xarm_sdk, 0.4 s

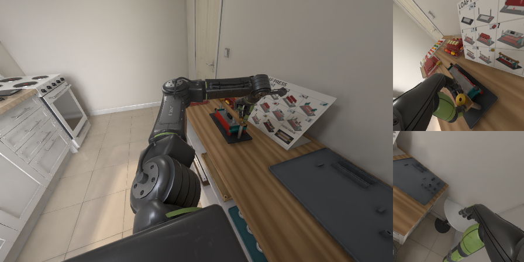R 281 -285 365, 0 0 -100, 100 0 0, 96, tips 15 -12 123, 21 106 124, 4 106 125, -12 107 122, -28 104 102. L 463 545 146, 0 1 -100, -34 -94 -1, 23, tips 15 -27 124, 24 -66 125, 6 -64 125, -10 -43 56, -22 -42 51. Base. Head 71 37. Camera 49 83 497, 26 75 -61, 94 -33 0
right.set_servo_cartesian([280.7, -285.3, 365.2, -179.9, 0.1, 90.0])
right.set_gripper_position(850)
right.move_thumb(15.0, -12.1, 123.0)
right.move_index(21.1, 105.7, 124.2)
right.move_middle(4.0, 106.4, 125.3)
right.move_ring(-12.5, 106.8, 121.6)
right.move_little(-28.1, 104.4, 102.2)
left.set_servo_cartesian([462.7, 544.8, 146.3, -179.6, 0.3, -20.0])
left.set_gripper_position(201)
left.move_thumb(15.5, -27.5, 124.4)
left.move_index(23.7, -65.9, 125.4)
left.move_middle(5.7, -64.4, 124.6)
left.move_ring(-10.0, -43.3, 56.1)
left.move_little(-21.8, -41.7, 50.7)
base.move(0.0, 0.0, 0.0)
head.move(70.9, 37.2)

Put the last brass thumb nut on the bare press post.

right.set_servo_cartesian([280.5, -285.6, 365.2, -179.9, 0.0, 90.0])
right.move_thumb(14.9, -12.0, 123.1)
right.move_index(21.1, 105.6, 124.3)
right.move_middle(3.9, 106.3, 125.3)
right.move_ring(-12.6, 106.7, 121.6)
right.move_little(-28.2, 104.3, 102.2)
left.set_servo_cartesian([462.0, 544.2, 135.6, -179.6, 0.3, -20.0])
left.set_gripper_position(68)
left.move_thumb(15.4, -39.5, 121.4)
left.move_index(22.7, -59.4, 123.6)
left.move_middle(6.0, -60.0, 123.0)
left.move_ring(-10.1, -43.5, 56.0)
left.move_little(-21.3, -41.3, 50.9)
base.move(0.0, 0.1, 0.0)
